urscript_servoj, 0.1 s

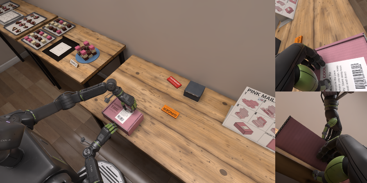R joints 3 8 -66 89 -91 -66 101, 405 30 820, 83 2 -56, 56 -2 83, 26, tips 14 25 125, 22 66 125, 5 66 125, -12 67 122, -27 68 110. L joints 56 12 -49 66 71 -73 -34, 547 -7 902, -8 -3 -100, -31 95 0, 30, tips 14 -24 125, 21 -69 125, 4 -70 125, -13 -70 122, -28 -72 110. Torso joints 457. Base. Camera 204 -459 1842, 42 43 -80, 63 -77 -8
servoj([0.0449, 0.1435, -1.1445, 1.5523, -1.5891, -1.1438, 1.7687]) # right
rq_move(187) # right
set_thumb([0.014, 0.025, 0.125]) # right
set_index([0.022, 0.066, 0.125]) # right
set_middle([0.005, 0.066, 0.125]) # right
set_ring([-0.012, 0.067, 0.122]) # right
set_little([-0.027, 0.068, 0.110]) # right
servoj([0.9817, 0.2010, -0.8633, 1.1476, 1.2312, -1.2736, -0.5948]) # left
rq_move(174) # left
set_thumb([0.014, -0.024, 0.125]) # left
set_index([0.021, -0.069, 0.125]) # left
set_middle([0.004, -0.070, 0.125]) # left
set_ring([-0.013, -0.070, 0.122]) # left
set_little([-0.028, -0.072, 0.110]) # left
set_torso([0.457])
set_base([0.000, 0.000, 0.0000])

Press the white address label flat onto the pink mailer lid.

servoj([0.0575, 0.1413, -1.1419, 1.5300, -1.6011, -1.1464, 1.7893]) # right
rq_move(228) # right
set_thumb([0.018, 0.035, 0.123]) # right
set_middle([0.005, 0.066, 0.126]) # right
servoj([0.9865, 0.1953, -0.8629, 1.1275, 1.2348, -1.2745, -0.6057]) # left
set_thumb([0.015, -0.024, 0.125]) # left
set_index([0.021, -0.070, 0.125]) # left
